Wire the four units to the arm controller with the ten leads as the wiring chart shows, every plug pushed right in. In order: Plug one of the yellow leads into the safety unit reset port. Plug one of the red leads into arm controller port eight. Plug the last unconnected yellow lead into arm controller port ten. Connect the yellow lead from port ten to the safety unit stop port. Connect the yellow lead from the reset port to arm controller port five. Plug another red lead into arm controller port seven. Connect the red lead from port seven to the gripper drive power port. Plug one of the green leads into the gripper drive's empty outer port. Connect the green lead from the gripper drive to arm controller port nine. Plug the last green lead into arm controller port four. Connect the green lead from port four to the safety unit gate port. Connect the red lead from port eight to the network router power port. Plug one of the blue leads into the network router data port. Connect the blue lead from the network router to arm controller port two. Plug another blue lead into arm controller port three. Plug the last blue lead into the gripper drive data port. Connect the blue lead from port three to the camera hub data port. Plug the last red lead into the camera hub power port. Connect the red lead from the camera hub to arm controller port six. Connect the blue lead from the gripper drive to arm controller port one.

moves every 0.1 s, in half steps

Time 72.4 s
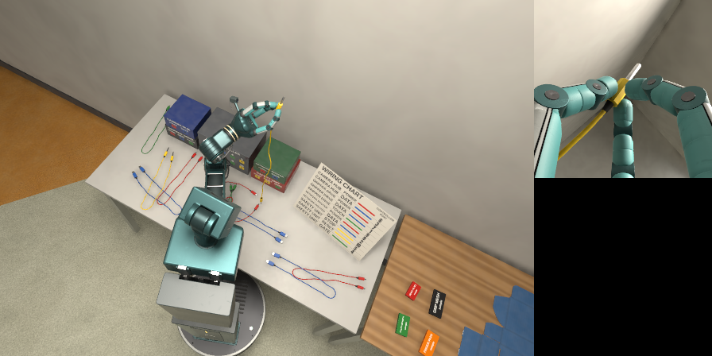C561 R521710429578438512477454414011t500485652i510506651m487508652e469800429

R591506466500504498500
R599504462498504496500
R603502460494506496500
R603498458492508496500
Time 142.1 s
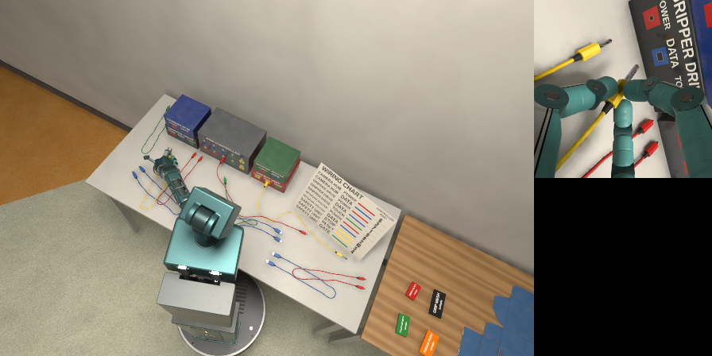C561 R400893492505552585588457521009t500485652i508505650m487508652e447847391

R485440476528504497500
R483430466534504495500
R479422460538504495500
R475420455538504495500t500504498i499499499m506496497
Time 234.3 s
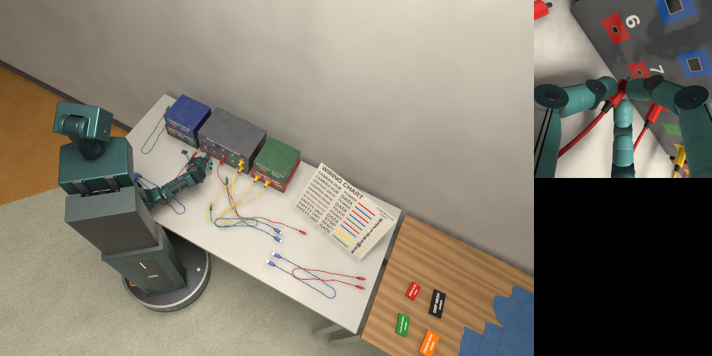C561 R450893489537557573590459486012t500485652i511506650m487508652e387865416

R514504498498500500500
hold
hold
hold
hold
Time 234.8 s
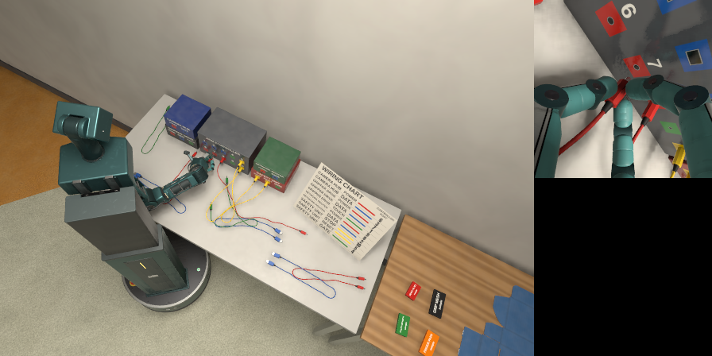C561 R452893489537557573590459486012t500485652i511506650m487508652e388865416

R506502514t500503498i499500500m504497498
R511502524t500504498
R510500522i499499500m505497498
R508500514
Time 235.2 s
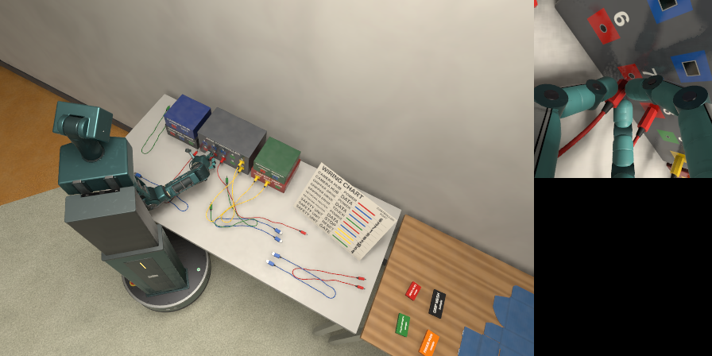C561 R454893493537557573590459486011t500485652i510506650m487508652e391864418

R506500510
R504500508
R504500508i499499499
R504500510t500505498i498499499m506496497
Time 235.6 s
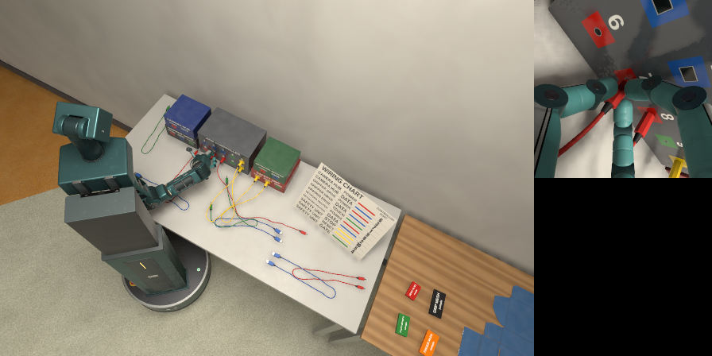C561 R455893494537558573590459486010t500485652i509505650m487508652e392864419

Rt500506497i497498498m508495496
Rt500505498i498499499m506496497
Rt500501500i500500501
Rt500499501i501501501m500500501
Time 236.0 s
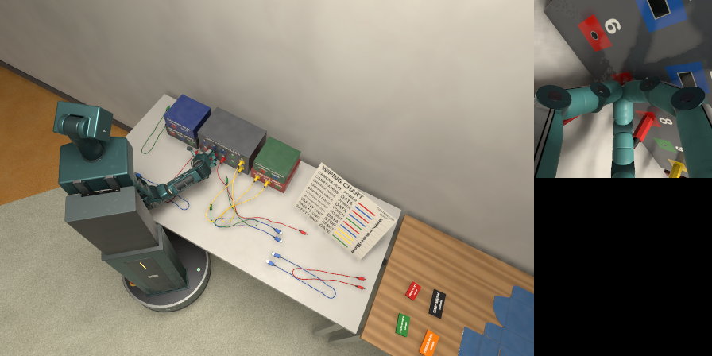C561 R455893495537558573590459486002t500490650i508504649m492504649e393864419

hold
Rt500497501i503502501m497501501
Rt500493502i506504502m493504502
Rt500491502i509505502m490506502
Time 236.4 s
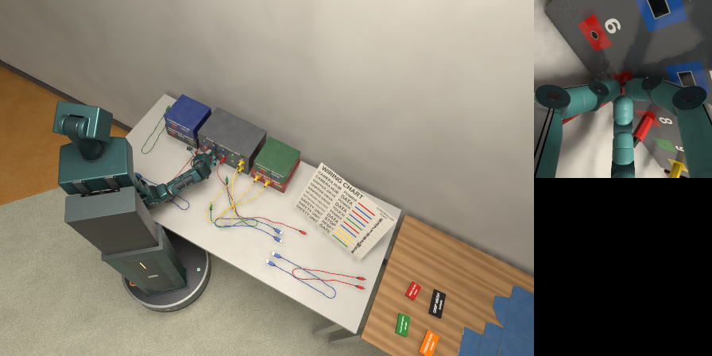C561 R455893495537557573590459486008t500487651i511506651m490506651e393864419

Rt500492502
Rt500496501
R500500500t500498500i504502501
hold
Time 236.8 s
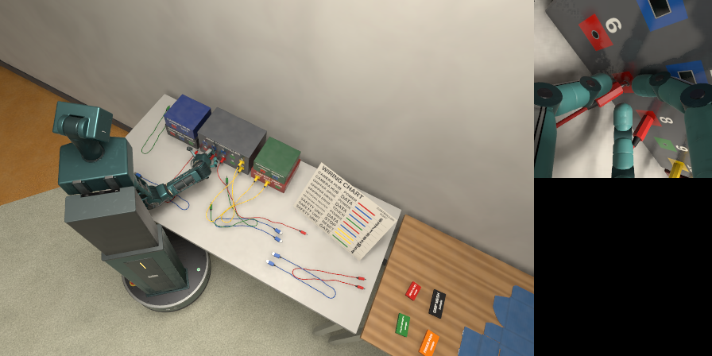C561 R455894495537557573590459486023t500479653i516509651m482510652e392864419

R500498498i504502502
R494490488
R485482474i504502502
R479476462i501500500
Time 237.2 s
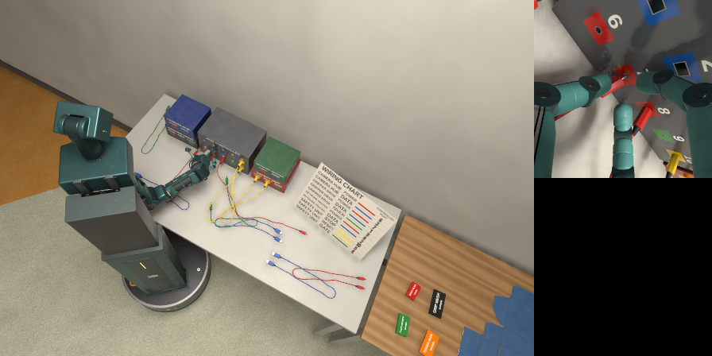C561 R453891491537557573590459486026t500479652i520511653m482510652e391864418

R477472458i499499499
R479476464
R485482474
R494492488
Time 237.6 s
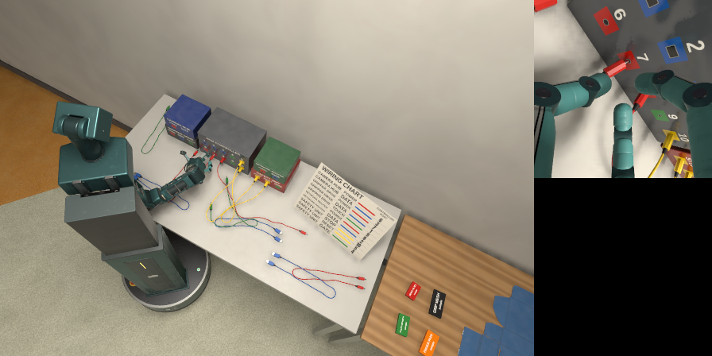C561 R449886484537557573590459486025t500479652i518511652m482510652e386865415

hold
R500500500
hold
R500500500t500503500i498499500m502499500
R500506504506500496500t500503499i497498499m503498499
R500512508512500494500t500506498i493496497m508496497
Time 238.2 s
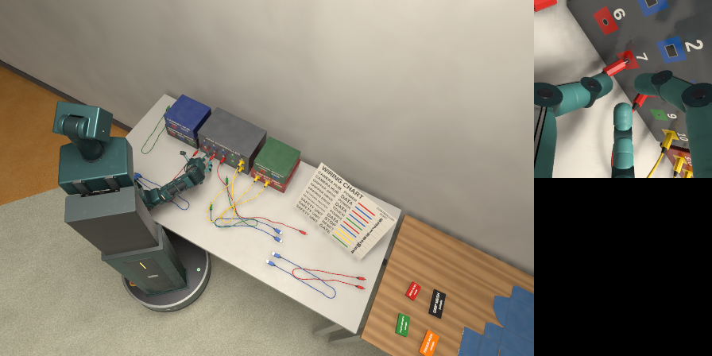C561 R449886484537557573590459486023t500480652i518510652m483510652e385865414

R500516508514502494500t500501500i499500500m501500500
R500518510516502492500t500503499i497498499m503498499
R500518510516502490500t500498501i502501502m497502502
R500518510516500492500
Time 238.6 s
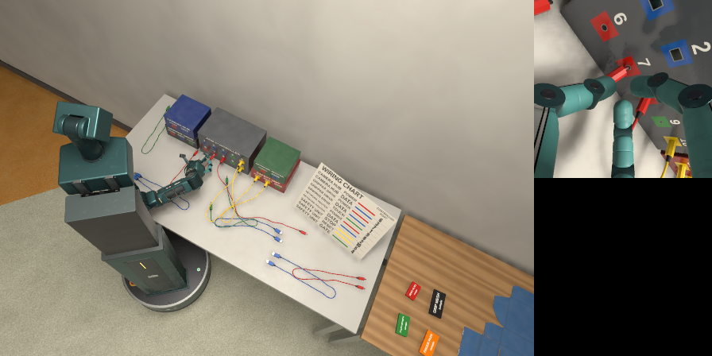C561 R450890487542545579587455480015t500484651i514508651m486508651e381866412

R500518512516500492500
R500518512516502492500
R502520510
R502522508504500498500
